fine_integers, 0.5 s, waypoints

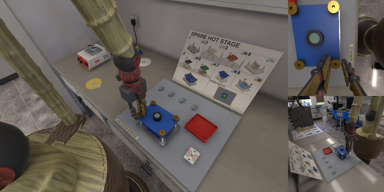R 168 336 112, 0 -1 -100, -49 -87 1, 28. Base. Camera 335 0 615, -25 64 -73, 96 25 -10
16822,33648,11208,30330,-7929,43,2759,0,0,0

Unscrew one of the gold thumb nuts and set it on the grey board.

16824,33694,11214,31062,4284,65,1982,13,-7,-1
